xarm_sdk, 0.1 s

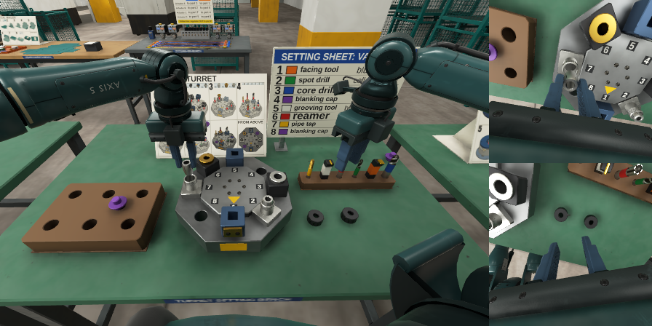R 352 -373 212, 0 0 -100, 17 -99 0, 36. L 516 -45 185, 0 0 -100, -35 -94 0, 23. Base. Head -22 40. Camera 108 -32 505, 71 -28 -64, -37 -93 0
right.set_servo_cartesian([351.7, -373.4, 212.2, -180.0, 0.3, 9.6])
right.set_gripper_position(280)
left.set_servo_cartesian([515.6, -45.3, 185.1, -179.9, 0.2, -20.4])
left.set_gripper_position(178)
base.move(0.0, 0.0, 0.0)
head.move(-21.9, 40.2)

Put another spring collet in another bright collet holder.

right.set_servo_cartesian([351.7, -373.4, 212.2, -180.0, 0.4, 9.6])
left.set_servo_cartesian([515.9, -44.4, 181.1, -179.9, 0.2, -20.4])
left.set_gripper_position(0)
base.move(-0.2, -0.1, 0.0)
